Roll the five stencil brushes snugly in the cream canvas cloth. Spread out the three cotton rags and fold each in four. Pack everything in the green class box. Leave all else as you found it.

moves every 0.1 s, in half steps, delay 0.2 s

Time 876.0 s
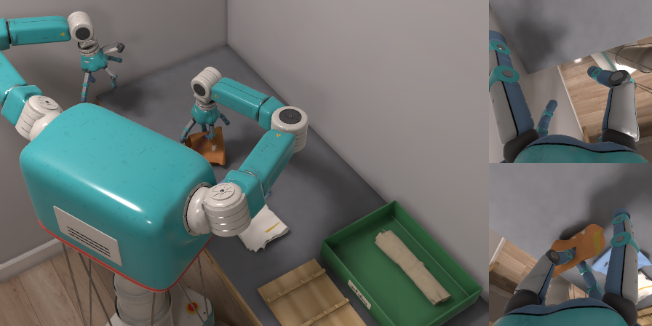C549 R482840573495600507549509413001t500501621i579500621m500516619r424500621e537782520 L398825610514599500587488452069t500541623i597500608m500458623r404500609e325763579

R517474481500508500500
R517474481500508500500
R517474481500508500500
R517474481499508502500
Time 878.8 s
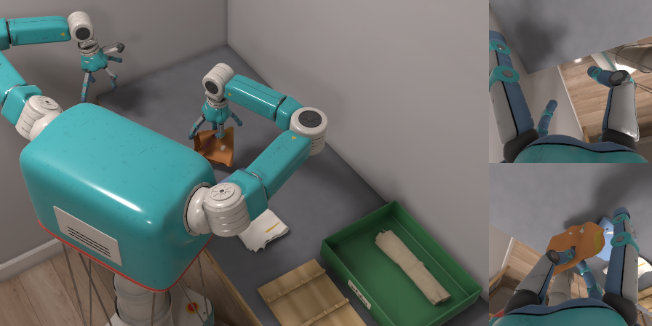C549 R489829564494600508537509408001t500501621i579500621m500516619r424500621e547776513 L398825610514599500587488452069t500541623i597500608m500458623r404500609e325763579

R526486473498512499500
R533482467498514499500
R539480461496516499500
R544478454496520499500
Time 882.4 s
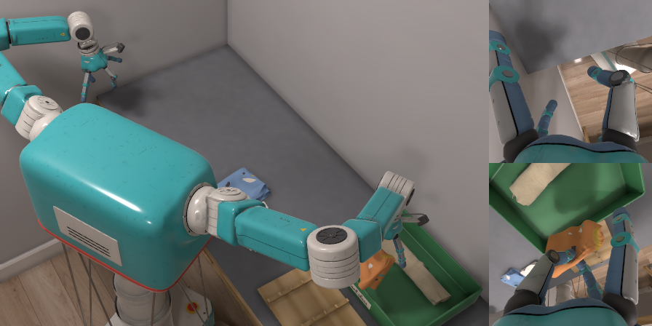C549 R593818454500600500425500434001t500502621i579500621m500516619r424500621e548744402 L397825610514599500587488452069t500541623i597500608m500458623r404500609e325763579

R535504459500512500500
R529504466498510499500
R522502472498508499500
R517500481500506500500
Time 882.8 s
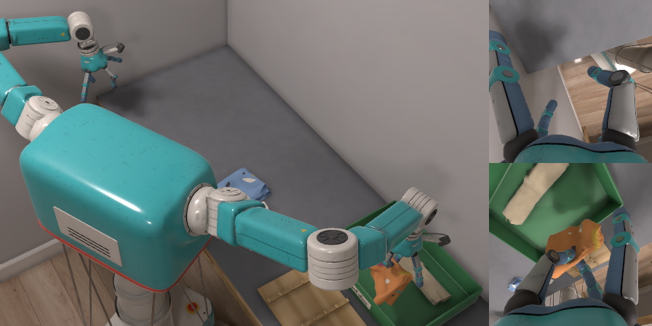C549 R603819442500600500417500444001t500502621i579500621m500516619r424500621e548745401 L397825610514599500587488452069t500541623i597500608m500458623r404500609e325764579

R512500485501504498500
hold
R501498496500502500500
hold
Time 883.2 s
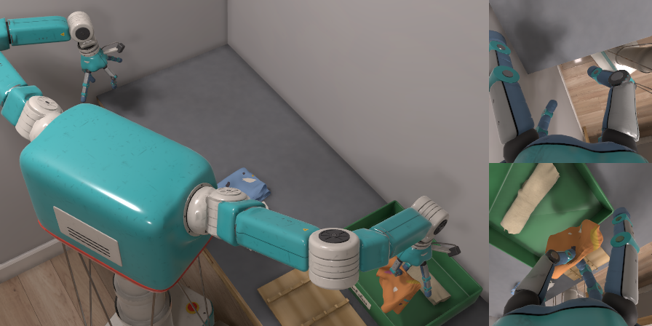C549 R606820439500600499415500447001t500502621i579500621m500516619r424500621e548745402 L398825610514599500587488452069t500541623i597500608m500458623r404500609e325764579

R500498500
hold
hold
hold
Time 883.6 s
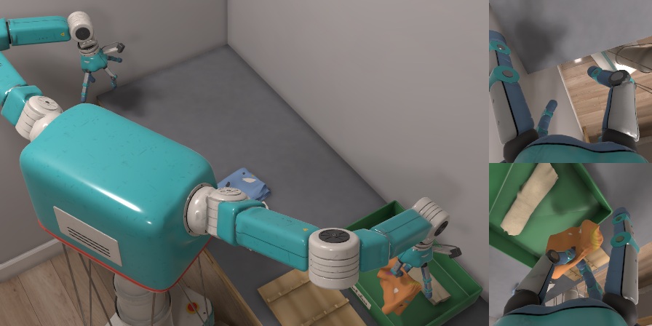C549 R606820438500600499415500448001t500502621i579500621m500516619r424500621e548745402 L398825610514599500587488452069t500541623i597500608m500458623r404500609e325764579

hold
hold
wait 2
R508500503498500506500
R514504507494500511500
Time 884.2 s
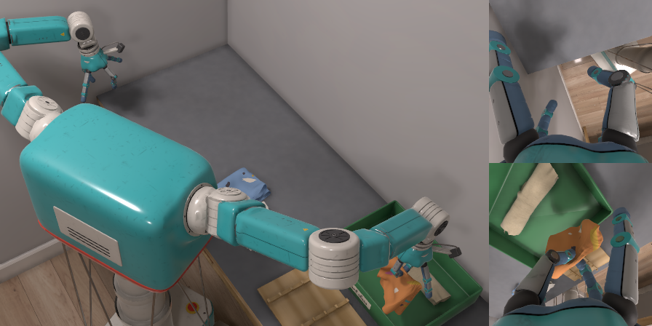C549 R606820438500600499415500447001t500502621i579500621m500516619r424500621e548745402 L398825610514599500587488452069t500541623i597500608m500458623r404500609e325764579

R522510510491500514500
R526514511488500517500
R523516512488500517500
R521518512488500515500
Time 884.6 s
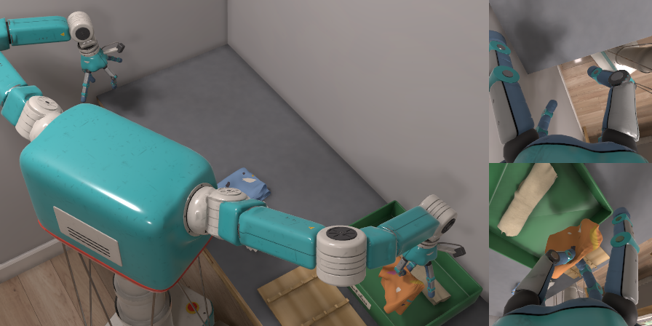C549 R609821439493600496415492448001t500502621i579500621m500516619r424500621e553748406 L398825610514599500587488452069t500541623i597500608m500458623r404500609e325764579

R520520509491500514500
R516524508492498512500
R514526509492498510500
R512526508493500508500
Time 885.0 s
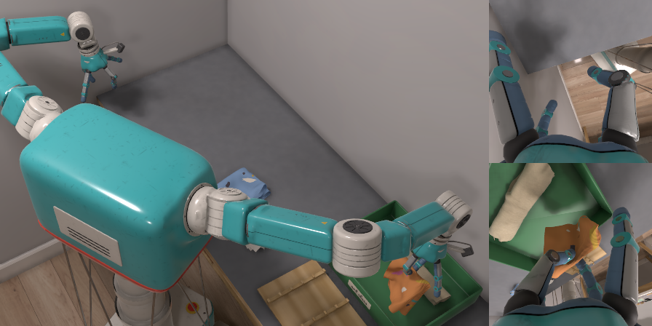C549 R613825442481597488417478449001t500502621i579500621m500516619r424500621e563755414 L398825610514599500587488452069t500541623i597500608m500458623r404500609e325764579

R511528506493500508500
R509530505495500509500
R507530505495500507500
R505528504496500505500
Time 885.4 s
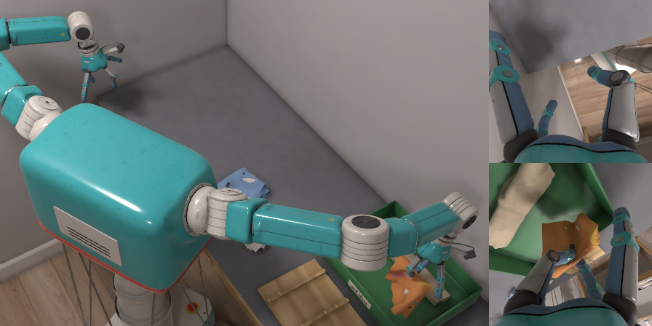C549 R616831443474595482419469450001t500502621i579500621m500516619r424500621e568761421 L397825610514599500587488452069t500541623i597500608m500458623r404500609e325764579

R504528501496500505500
R504530501
R504530501499500502500
R503528503499500502500
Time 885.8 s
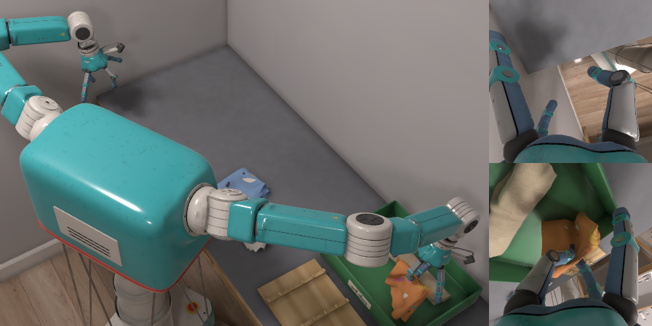C549 R617838444470593479421463451001t500502621i579500621m500516619r424500621e571767427 L397825610514599500587488453069t500541623i597500608m500458623r404500609e325764579

R503528503
R504530501
R506530502
R505528504501500498500
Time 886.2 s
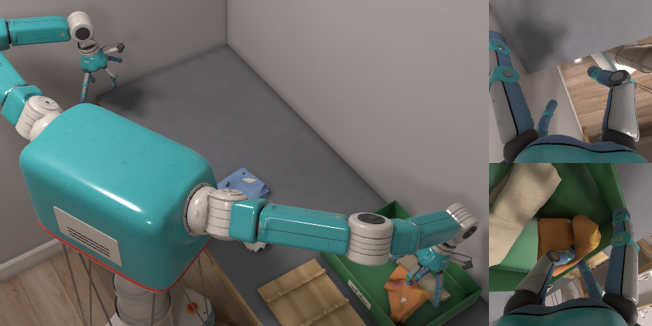C549 R618845445468592479422462451001t500502621i579500621m500516619r424500621e573771430 L398825610514599500587488453069t500541623i597500608m500458623r404500609e325764579

R505528504503500497500
R505528504503500497500
R507528505503502497500
R509528505503502497500
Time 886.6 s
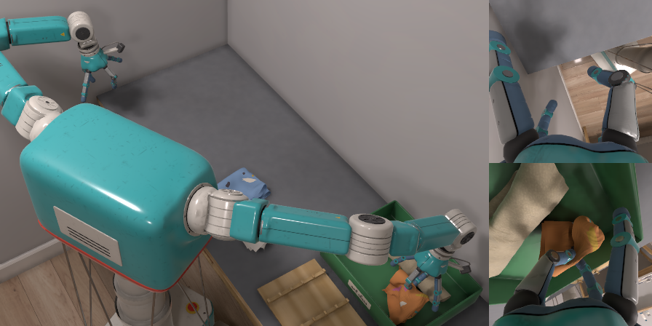C549 R620851446469593479421463451001t500502621i579500621m500516619r424500621e574775432 L398825610514599500587488452069t500541623i597500608m500458623r404500609e325764579

R509528505504500495500
R509526505505500493500
R507522505
R505516504502500494500
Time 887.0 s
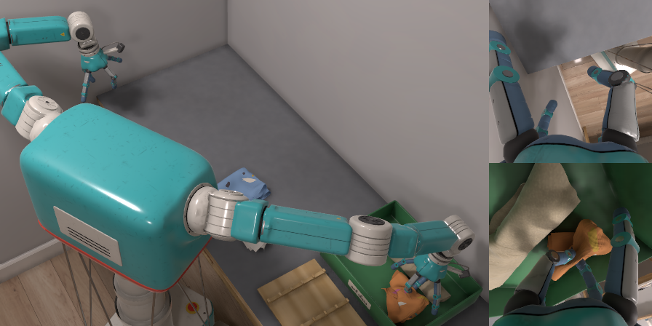C549 R622859447472594482420467450001t500502621i579500621m500516619r424500621e574780435 L398825610514599500587488452069t500541623i597500608m500458623r404500609e325764579

R503508503
hold
hold
hold
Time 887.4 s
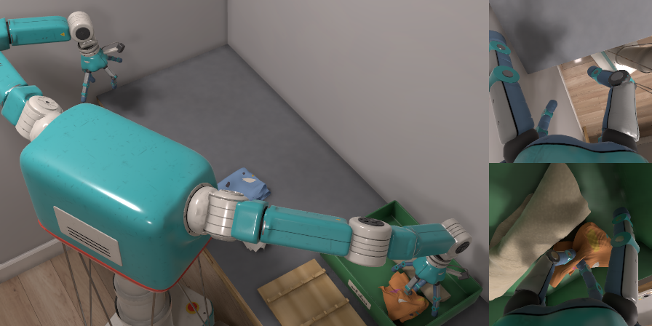C549 R623862448475595483419470450001t500502621i579500621m500516619r424500621e574781435 L398825610514599500587488452069t500541623i597500608m500458623r404500609e325764579

hold
R497490497
R495482496503500499500
R495472496503500497500
R494466494
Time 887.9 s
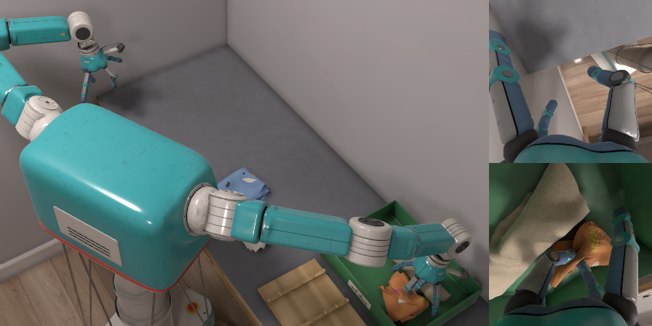C549 R623861448475595483419470450001t500502621i579500621m500516619r424500621e574780435 L398825610514599500587488452069t500541623i597500608m500458623r404500609e325764579

R490456492501500496500
R488450492504500495500
R486446491505500493500
R486446491505500493500
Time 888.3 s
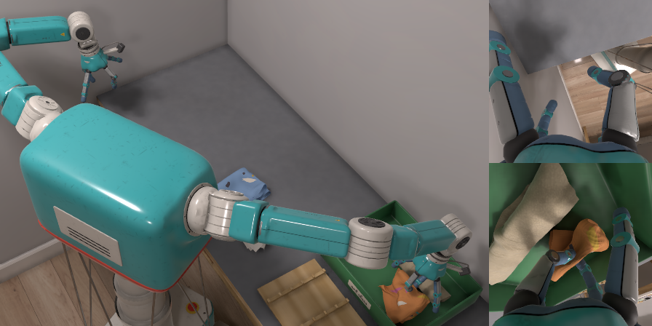C549 R621852446479597485418474449001t500502621i579500621m500516619r424500621e572771427 L398825610514599500587488452069t500541623i597500608m500458623r404500609e325764579

R486446491505500493500
R487446489506500494500
R487446489506500494500
R485446488505500493500
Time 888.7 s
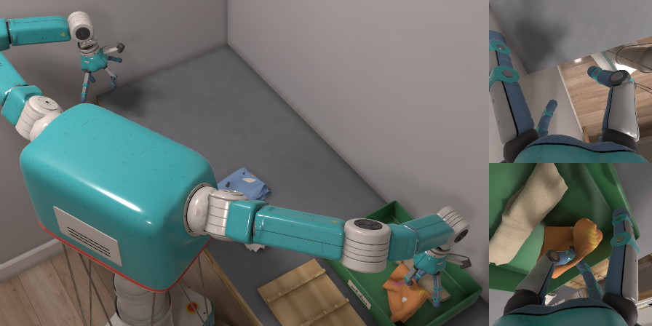C549 R618843445483598488417480448001t500502621i579500621m500516619r424500621e569764422 L398825610514599500587488452069t500541623i597500608m500458623r404500609e325764579

R483448488505500493500
R481448487505500493500
R480450485505500493500
R478450484505500493500
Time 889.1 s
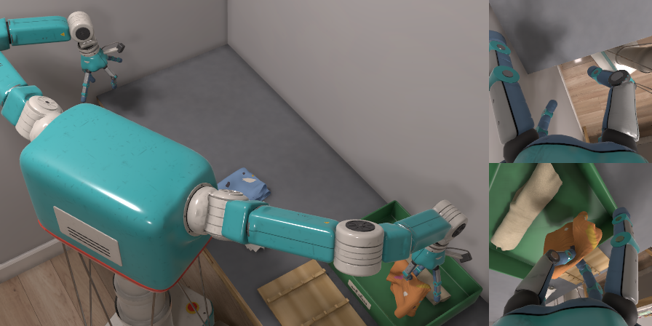C549 R615832443489599492416486448001t500502621i579500621m500516619r424500621e563756415 L398825610514599500587488452069t500541623i597500608m500458623r404500609e325764579

R474454483505500493500e461472465
R471458479505500493500
R464468475505500493500
R459478471504500495500
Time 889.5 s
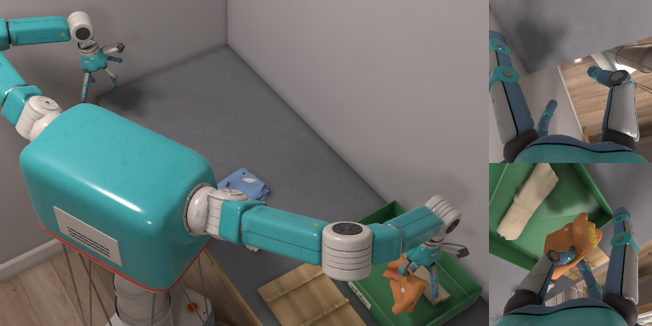C549 R610822440494600496415493447000t500502621i579500621m500516619r424500621e555748408 L398826610514599500587488453069t500541623i597500608m500458623r404500609e325764579

R455486470503500497500
R455490470503500497500
R457498470
R457506470
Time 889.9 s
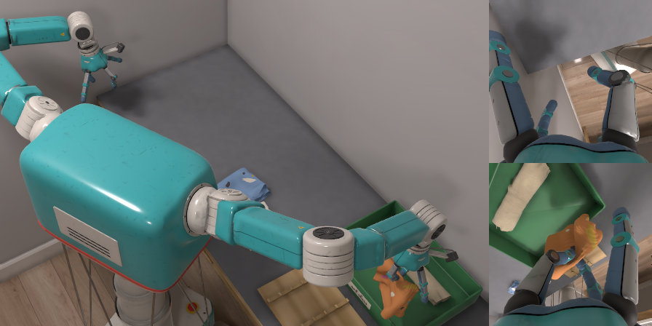C549 R601818434498600498415498447000t500502621i579500621m500516619r424500621e545742401 L398825610514599500587488452069t500541623i597500608m500458623r404500609e325764579

R460518474499500502500e472494482
R468528476498500506500
R476538483495500507500
R483542488495500507500
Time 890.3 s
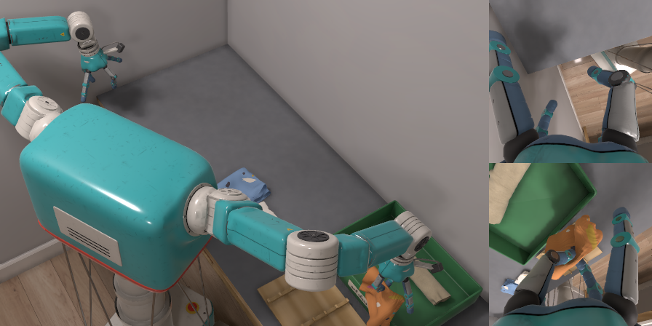C549 R592821428498600498415497447000t500502621i579500621m500516619r424500621e537738397 L397825610514599500587488452069t500541623i597500608m500458623r404500609e325764579

R491540495495500509500
R500534500495500507500
R504526501496500505500
R502516501497500503500
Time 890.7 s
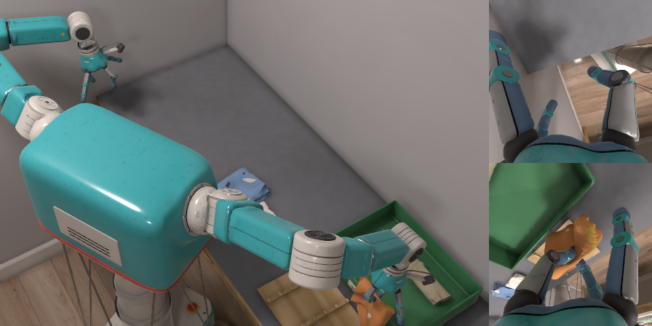C549 R589830426492600495415491447000t500502621i579500621m500516619r424500621e539739398 L397825610514599500587488452069t500541623i597500608m500458623r404500609e325763579

R500506500
hold
hold
R500498500
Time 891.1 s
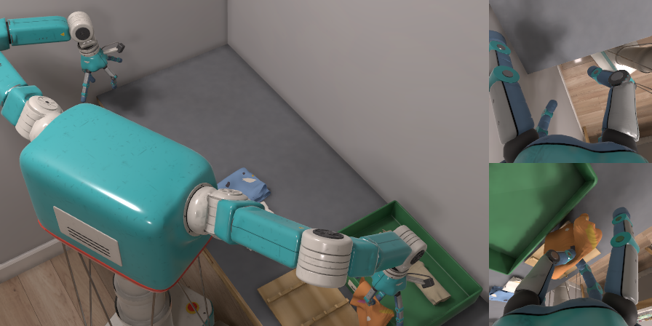C549 R590833426490599493416488448000t500502621i579500621m500516619r424500621e543741399 L398825610514599500587488452069t500541623i597500608m500458623r404500609e325763579

hold
hold
hold
hold
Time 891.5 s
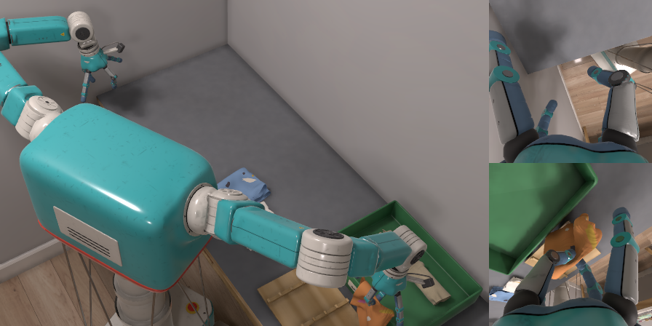C549 R590833426490599493416488448000t500502621i579500621m500516619r424500621e543741399 L398825610514599500587488452069t500541623i597500608m500458623r404500609e325763579

hold
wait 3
R505502504499500502500
R512504508497500503500
R519508511496500505500
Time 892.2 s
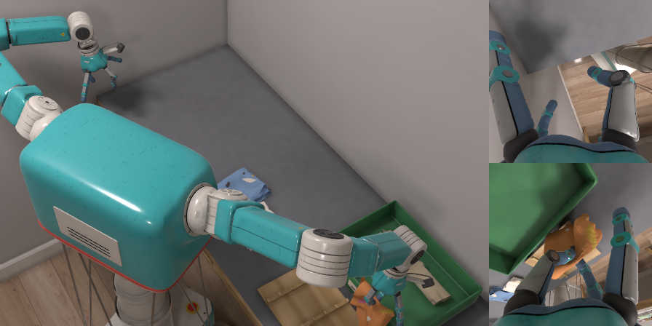C549 R590833426490599493416488448000t500502621i579500621m500516619r424500621e543741399 L397825610514599500587488452069t500541623i597500608m500458623r404500609e325763579

R521510514495500507500
R521510514495500507500
R521508514496500505500
R521508514496500505500
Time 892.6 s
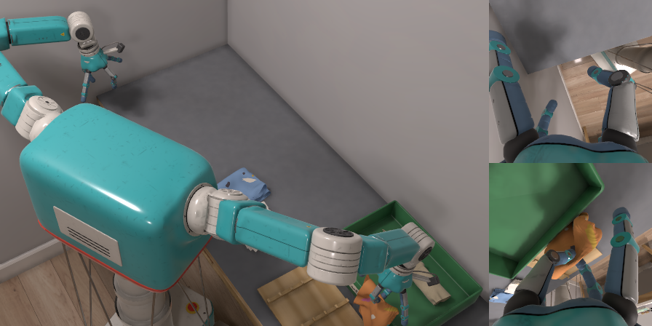C549 R594835429486598490416483448000t500502621i579500621m500516619r424500621e548744402 L398825610514599500587488452069t500541623i597500608m500458623r404500609e325763579

R521510514496500505500
R523510514496500505500
R523510514496500505500
R521510514496500505500
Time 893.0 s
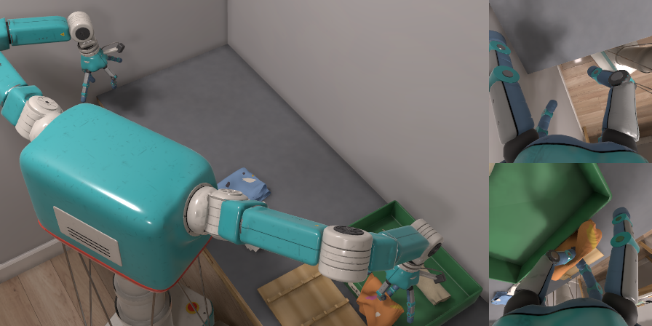C549 R599838432482598487417478449000t500502621i579500621m500516619r424500621e555748407 L398825610514599500587488452069t500541623i597500608m500458623r404500609e325763579

R521510514496500505500
R521510514496500505500
R520512515499500504500
R520512515499500504500
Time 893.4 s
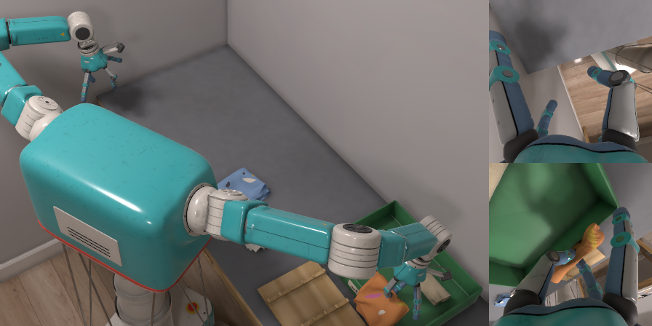C549 R603840435478596485418473450000t500502621i579500621m500516619r424500621e560753411 L398825610514599500587488452069t500541623i597500608m500458623r404500609e325763579

R521512514497500503500
R521512514497500503500
R519514513
R517516512499500502500
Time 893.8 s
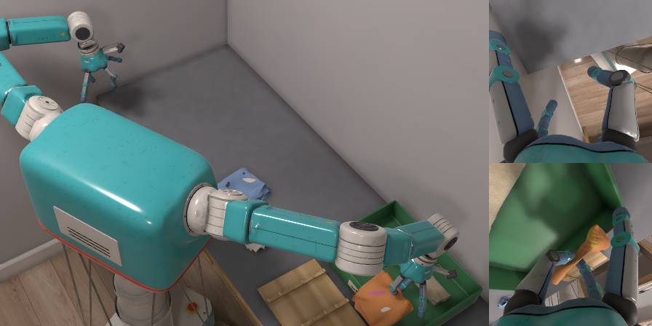C549 R608843438475595483419470450000t500502621i579500621m500516619r424500621e565758416 L398825610514599500587488452069t500541623i597500608m500458623r404500609e325763579

R518516510499500502500
R518516510499500502500
R517516512499500502500
R517518512497500501500
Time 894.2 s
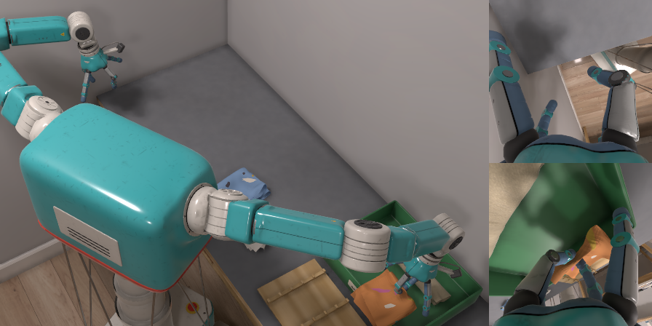C549 R612847441473595482419468450000t500502621i579500621m500516619r424500621e568764421 L398825610514599500587488452069t500541623i597500608m500458623r404500609e325763579

R518518510
R516518510499500502500
R516518510
R515520512
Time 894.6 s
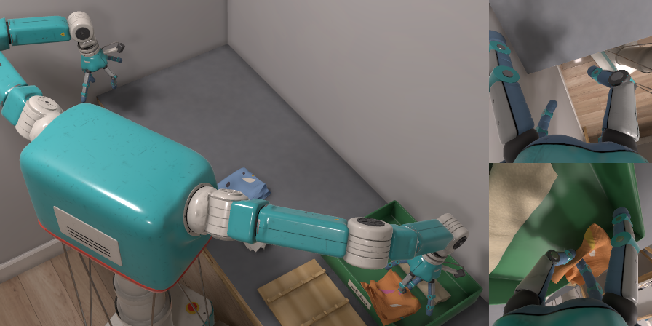C549 R616851443472594481420466451000t500502621i579500621m500516619r424500621e571769426 L398825610514599500587488452069t500541623i597500608m500458623r404500609e325763579

R515520512
R514518509
R514518509
R514520509501500498500
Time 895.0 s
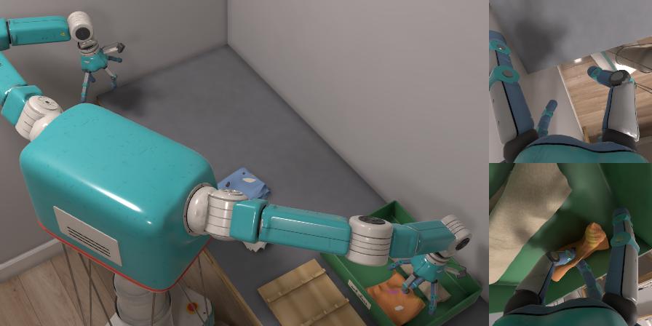C549 R619856446472594481420466451000t500502621i579500621m500516619r424500621e573775431 L398825610514599500587488452069t500541623i597500608m500458623r404500609e325763579

R514520509
R513518506501500498500
R509514505
hold
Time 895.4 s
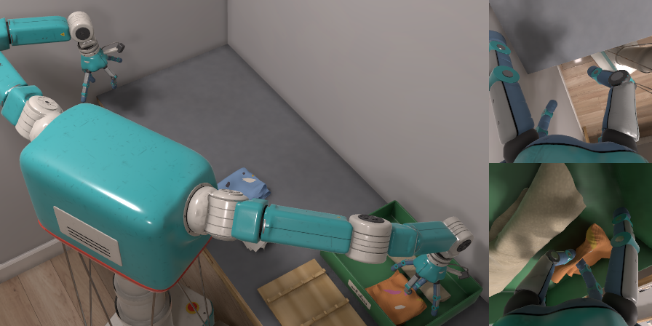C549 R622860448472594481420467451000t500502621i579500621m500516619r424500621e575780436 L398825610514599500587488452069t500541623i597500608m500458623r404500609e325763579

hold
hold
hold
R504498501505500493500
R507496505508500488500
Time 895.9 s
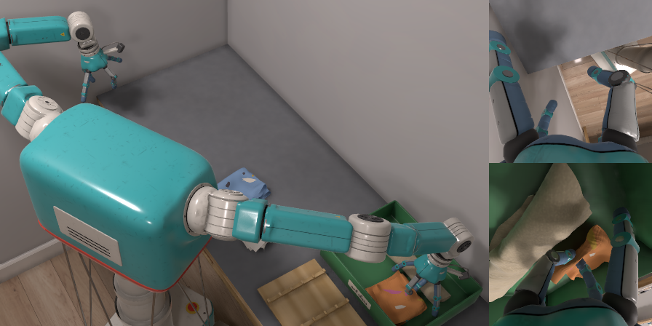C549 R623862448473594481420467451000t500502621i579500621m500516619r424500621e575782438 L398825610514599500587488452069t500541623i597500608m500458623r404500609e325763579

R507496505511500487500
R509496505511500487500
R509496505509500486500
R507496505508500488500
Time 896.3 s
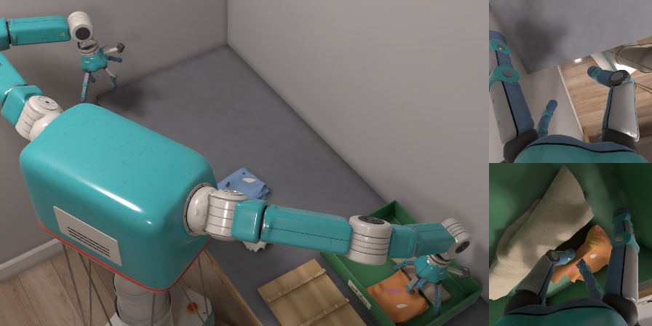C549 R625862449479597486418475449000t500502621i579500621m500516619r424500621e574780435 L397825610514599500587488452069t500541623i597500608m500458623r404500609e325763579

hold
hold
R500498500501500498500
hold
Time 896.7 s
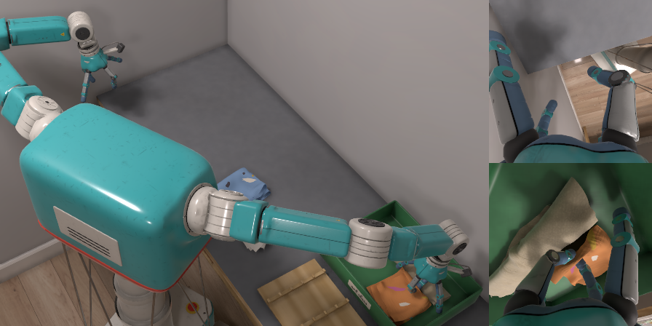C549 R626862450487599491416484448000t500502621i579500621m500516619r424500621e573777431 L397825610514599500587488452069t500541623i597500608m500458623r404500609e325763579

hold
Rt500501498i496500501m500504503r503500502
Rt500495500m500509503
Rt500495500i496500501
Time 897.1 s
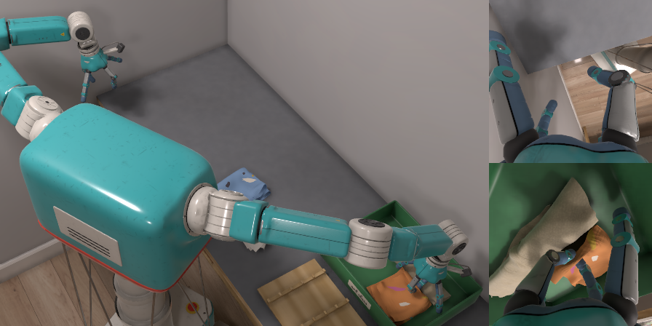C549 R626862450488599491416485448001t500502621i578500621m500516619r425500622e573776431 L398825610514599500587488452069t500541623i597500608m500458623r404500609e325763579

Rt500494500i498500501m500507501
Rt500493501m500507501
Rt500492502i499500501m500507501
Rt500490503m500507501
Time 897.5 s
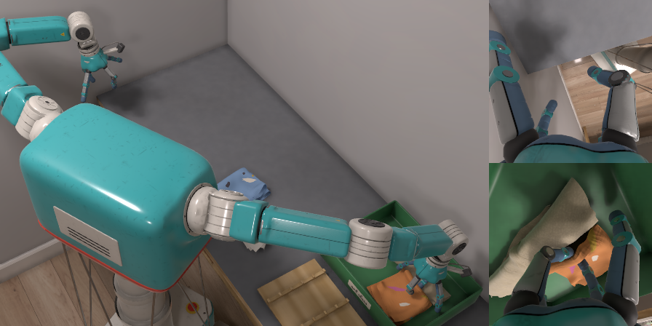C549 R626862450488599491416485448015t500496620i574500623m500525622r427500623e573776431 L398825610514599500587488452069t500541623i597500608m500458623r404500609e325763579

Rt500491502m500507500
Rt500494501m500507500
hold
hold
